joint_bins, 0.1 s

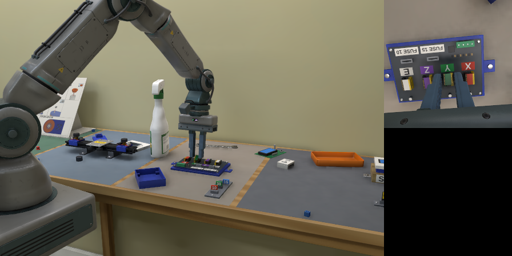R joints 24 39 12 96 -12 52 -16, 556 -154 41, -11 -2 -99, -16 99 0, 18. Torso joints 408. Base. Camera -357 -737 382, 81 53 -23, 55 -84 -1

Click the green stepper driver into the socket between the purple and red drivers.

130 125 129 133 129 121 126 42 128 128 128 128
